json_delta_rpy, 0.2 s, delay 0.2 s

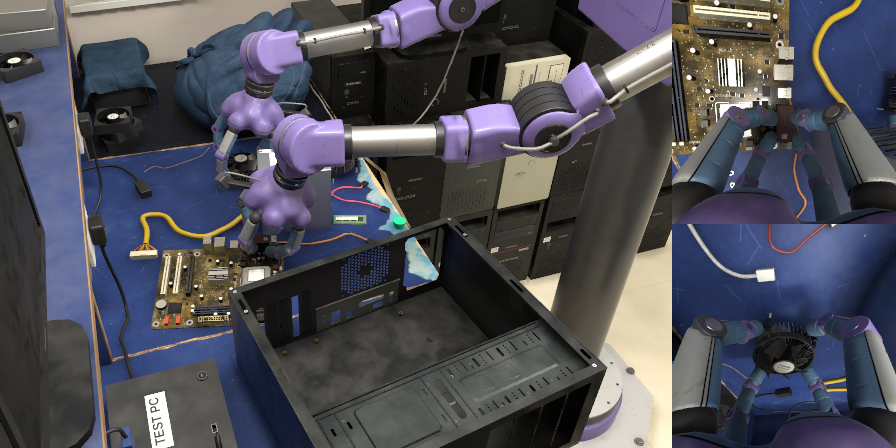R 821 -174 804, 26 2 -97, 67 72 19, 88, tips 0 -53 179, 54 0 179, 0 54 179, -54 0 179. L 803 87 803, 30 -23 -93, 60 -71 37, 32, tips 0 26 178, 23 0 178, 1 -26 178, -23 2 178. Camera 845 1130 1681, -14 -76 -63, -98 17 0

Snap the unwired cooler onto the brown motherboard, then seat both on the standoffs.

{"right": {"position": {"x": 0.0, "y": 0.1, "z": 0.0}, "grip": 0.43, "thumb": {"thumb_x": 0.0, "thumb_y": 2.2, "thumb_z": -0.4}, "index": {"index_x": -2.9, "index_y": 0.0, "index_z": -0.5}, "middle": {"middle_x": 0.0, "middle_y": -1.9, "middle_z": -0.3}, "ring": {"ring_x": 2.8, "ring_y": 0.1, "ring_z": -0.5}}, "left": {"position": {"x": -1.4, "y": -0.3, "z": -0.7}, "rotation": {"roll": 0.1, "pitch": -0.2, "yaw": 0.1}, "grip": 0.09, "index": {"index_x": 0.9, "index_y": 0.9, "index_z": 1.0}, "ring": {"ring_x": -0.3, "ring_y": -1.2, "ring_z": -0.1}}}
